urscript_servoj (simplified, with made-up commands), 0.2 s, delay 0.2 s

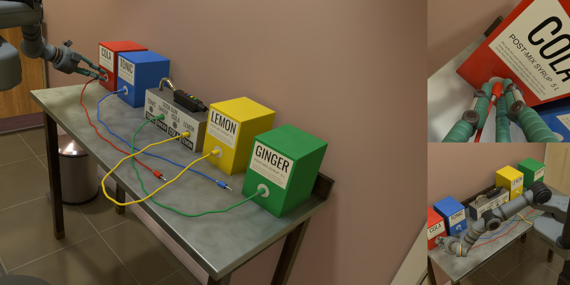R joints -28 -40 103 39 112 -67 64, 625 474 67, 88 -4 -47, 47 -2 88, 22. Torso joints 907. Camera -81 -893 605, 65 59 -47, 72 -68 15
servoj([-0.4887, -0.7014, 1.7969, 0.6766, 1.9630, -1.1637, 1.1090])
rq_move(211)
set_torso([0.907])

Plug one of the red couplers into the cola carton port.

servoj([-0.4653, -0.7412, 1.7729, 0.7117, 1.9749, -1.1710, 1.1225])
rq_move(188)
